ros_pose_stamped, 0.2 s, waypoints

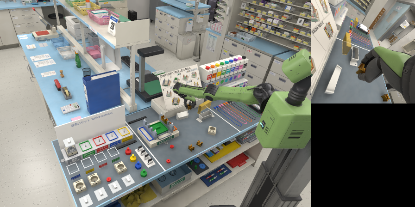R 328 -637 161, -5 0 -100, -99 -12 5, 20, tips 15 28 124, 23 63 125, 6 63 125, -10 43 56. Base. Camera 723 772 1209, -7 -81 -58, -100 5 5
pose: {position: {x: 0.3284, y: -0.6371, z: 0.1606}, orientation: {x: 0.749, y: -0.662, z: -0.020, w: 0.017}}
gripper: {position: 0.0196}
thumb: {thumb_x: 0.0147, thumb_y: 0.0283, thumb_z: 0.1241}
index: {index_x: 0.0235, index_y: 0.0627, index_z: 0.1252}
middle: {middle_x: 0.0064, middle_y: 0.0631, middle_z: 0.1254}
ring: {ring_x: -0.0100, ring_y: 0.0431, ring_z: 0.0558}
base: {forward: 0.0000, left: 0.0000, turn_left: 0.000}

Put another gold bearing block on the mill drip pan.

pose: {position: {x: 0.3290, y: -0.6370, z: 0.1605}, orientation: {x: 0.749, y: -0.662, z: -0.019, w: 0.015}}
gripper: {position: 0.0051}
thumb: {thumb_x: 0.0167, thumb_y: 0.0476, thumb_z: 0.1185}
index: {index_x: 0.0228, index_y: 0.0541, index_z: 0.1228}
middle: {middle_x: 0.0055, middle_y: 0.0535, middle_z: 0.1210}
ring: {ring_x: -0.0100, ring_y: 0.0431, ring_z: 0.0557}
base: {forward: 0.0224, left: 0.0007, turn_left: 0.066}
